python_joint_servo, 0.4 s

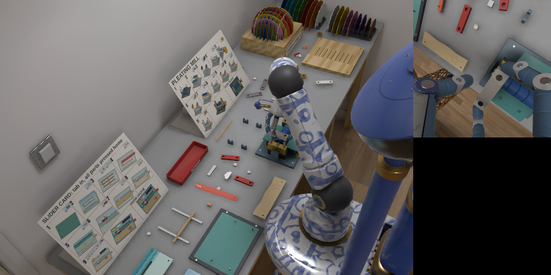R joints 23 39 -37 101 34 71 15, 356 -276 148, -3 35 -94, 0 -94 -35, 61, tips 0 -24 142, 43 15 145, -44 16 146. Torso joints 579. Base. Camera -65 696 1290, 42 -54 -73, -84 -53 -9
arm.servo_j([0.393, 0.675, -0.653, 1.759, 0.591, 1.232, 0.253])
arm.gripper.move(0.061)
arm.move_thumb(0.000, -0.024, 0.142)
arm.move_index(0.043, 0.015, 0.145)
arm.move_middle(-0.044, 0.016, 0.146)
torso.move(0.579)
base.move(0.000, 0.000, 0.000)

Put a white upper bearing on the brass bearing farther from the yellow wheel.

arm.servo_j([0.390, 0.685, -0.653, 1.764, 0.599, 1.217, 0.267])
arm.gripper.move(0.046)
arm.move_thumb(0.000, -0.023, 0.143)
arm.move_index(0.023, 0.013, 0.143)
arm.move_middle(-0.024, 0.013, 0.143)
